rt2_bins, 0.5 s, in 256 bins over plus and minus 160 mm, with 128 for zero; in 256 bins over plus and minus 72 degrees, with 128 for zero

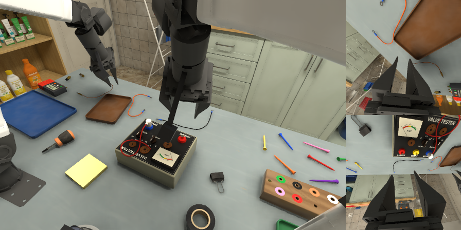R 286 -89 181, 45 13 -89, -25 97 1, 49. L 460 248 91, 36 -7 -93, -54 80 -27, 25. Camera -30 -184 441, 72 28 -63, 38 -93 2

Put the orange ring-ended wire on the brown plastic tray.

0 128 128 128 128 128 128 90 165 99 110 167 121 79 180
